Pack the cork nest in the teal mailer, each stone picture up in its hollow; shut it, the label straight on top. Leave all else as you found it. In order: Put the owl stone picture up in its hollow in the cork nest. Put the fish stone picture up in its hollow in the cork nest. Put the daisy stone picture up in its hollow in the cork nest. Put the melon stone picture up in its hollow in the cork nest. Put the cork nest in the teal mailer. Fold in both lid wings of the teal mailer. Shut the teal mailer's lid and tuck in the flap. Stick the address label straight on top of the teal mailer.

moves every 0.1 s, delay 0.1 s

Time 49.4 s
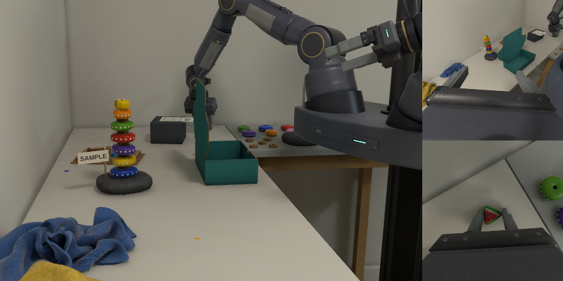C513 R492600723514587548596500472041e517485663 L560521512415537538549528582110e653439512

hold
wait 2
R500484499500499500500
R497470497500498500500
R491464493500492500500
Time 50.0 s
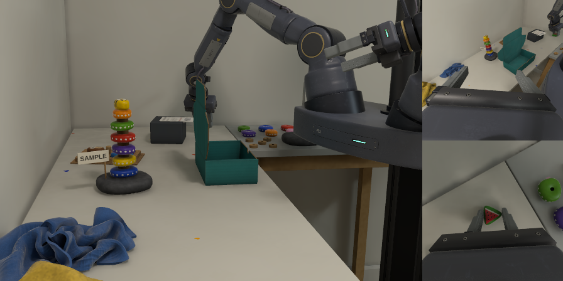C513 R491596723513586549596500473041e518484663 L560521512415537538549528582110e653439512

R485467489500486500500
R480472486500483500500
R478477484500482500500
R478480483500481500500
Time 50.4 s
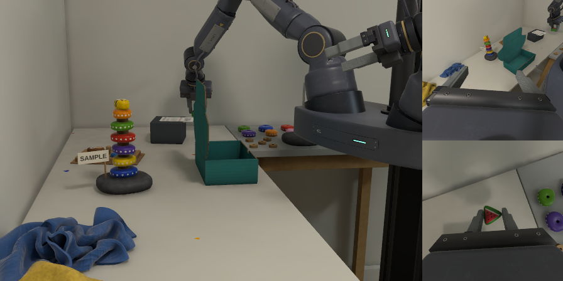C513 R484583718503586550600500493041e522473659 L560521512415537538549528582110e653439512

R478483481500481500500
R478485480500481500500
R476486478500481501500
R477487477500481501500
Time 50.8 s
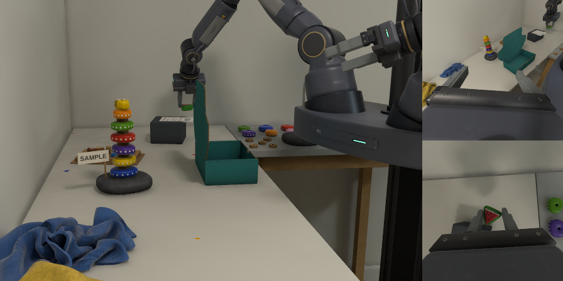C513 R474576710489587549598500522041e525467656 L560521512415537538549528582110e653439512

R478490476500481500500
R477491475500481500500
R477493474500481500500
R477494473500481500500
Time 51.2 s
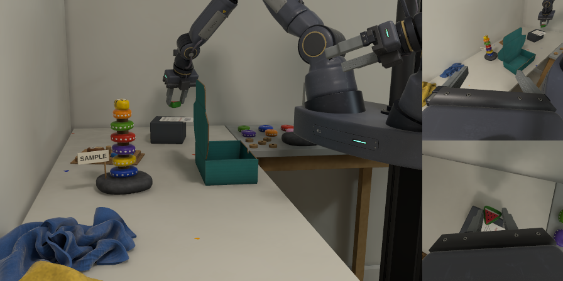C513 R464573700476586544588500548041e527464654 L560521512415537538549528582110e653439512

R477495472500481500500
R477496471500481500500
R477498470500481501500
R478499470500481501500
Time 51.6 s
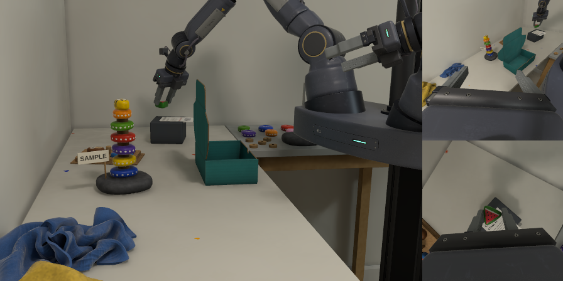C513 R454571688465586536571500570041e527464654 L560521512415537538549528582110e653439512

R479500469500481500500
R479501470500481500500
R479501469500481500500
R479502469500481500500
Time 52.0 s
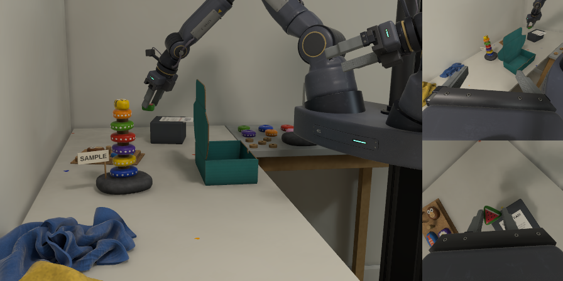C513 R444572675456586525549500587041e526466655 L560521512415537538549528582110e653439512

R479503468499481500500
R479503468499481501500
R481504469500481501500
R481505468500481500500
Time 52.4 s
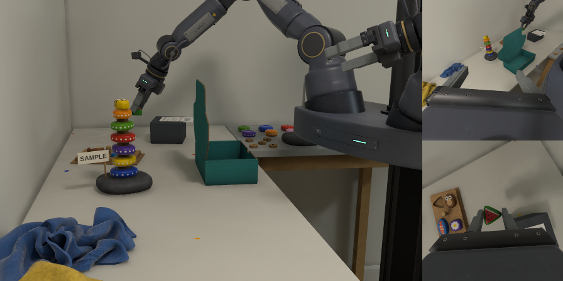C513 R434574662451586511522500597041e524471659 L560521512415537538549528582110e653439512

R482505469500481500500
R482505469500481501500
R483505470500481501500
R483504471500481500500
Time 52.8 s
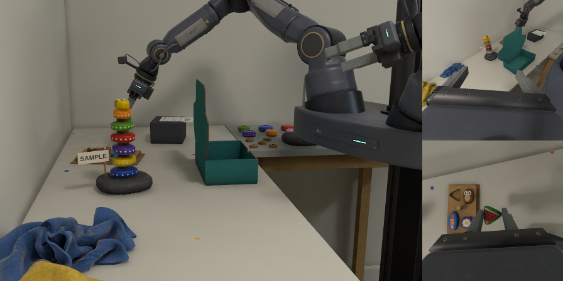C513 R426576649450586497494500600041e520480663 L560521512415537538549528582110e653439512

R484505471500481500500
R484505471500481500500
R485505472500481501500
R486504474500481501500
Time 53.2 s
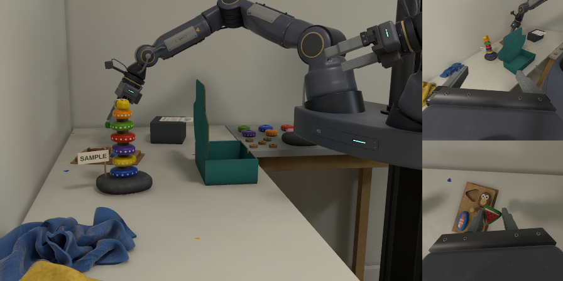C513 R419579637453587484467500594041e515492665 L560521512415537538549528582110e653439512

R486504474500481500500
R487504476500481500500
R488504476500480501500
R489503479500481501500
